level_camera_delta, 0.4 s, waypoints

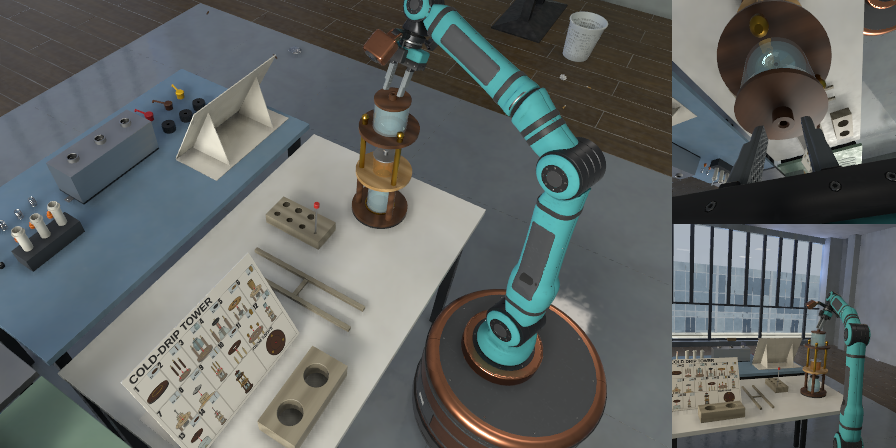R 177 857 1249, -27 91 -30, 74 0 -67, 38. Base. Camera 1340, 2 75 66, 100 -2 0

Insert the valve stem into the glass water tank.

R427503447504528496496
